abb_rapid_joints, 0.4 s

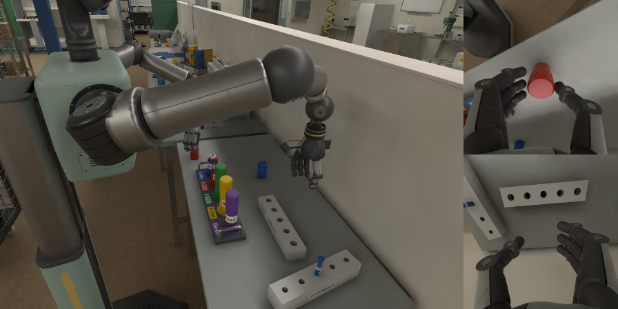R joints 112 25 -123 80 -71 24 63, 619 -202 220, 0 0 -100, 17 98 0, 55, tips 0 -37 145, 23 35 146, 0 35 147, -23 35 147. L joints 99 70 -122 107 -65 -3 -3, 435 412 67, -1 -2 -100, 63 78 -3, 46, tips 0 31 145, 23 -32 146, 0 -32 146, -23 -32 146. Torso joints 827. Base. Camera 84 -775 721, 37 79 -49, 91 -41 2
T_ROB_R: MoveAbsJ [112.1,25.0,-122.7,80.1,-70.6,23.6,63.3], vmax, fine, tool0;
T_ROB_R: g_MoveTo 55.0;
T_ROB_R: Set_thumb [0.0,-37.4,144.7];
T_ROB_R: Set_index [23.0,35.1,146.1];
T_ROB_R: Set_middle [0.0,35.3,146.7];
T_ROB_R: Set_ring [-23.0,35.0,146.6];
T_ROB_L: MoveAbsJ [98.5,69.7,-122.4,107.1,-65.4,-2.8,-3.1], vmax, fine, tool0;
T_ROB_L: g_MoveTo 45.5;
T_ROB_L: Set_thumb [0.0,31.3,144.5];
T_ROB_L: Set_index [23.0,-31.6,146.2];
T_ROB_L: Set_middle [0.0,-31.9,146.2];
T_ROB_L: Set_ring [-23.0,-31.8,146.0];
Set_torso [827.2];
Set_base [0.0,0.0,0.0];

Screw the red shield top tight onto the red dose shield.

T_ROB_R: g_MoveTo 54.6;
T_ROB_R: Set_thumb [0.0,-37.2,144.6];
T_ROB_R: Set_index [23.0,35.7,146.1];
T_ROB_R: Set_middle [0.0,34.9,146.7];
T_ROB_R: Set_ring [-23.0,35.1,146.9];
T_ROB_L: MoveAbsJ [98.5,69.8,-122.5,106.9,-65.4,-2.7,-3.5], vmax, fine, tool0;
T_ROB_L: g_MoveTo 38.6;
T_ROB_L: Set_thumb [0.0,28.7,145.2];
T_ROB_L: Set_index [23.0,-26.0,147.0];
T_ROB_L: Set_middle [0.0,-27.6,146.8];
T_ROB_L: Set_ring [-23.0,-27.5,146.8];
Set_base [-0.1,-0.1,0.0];
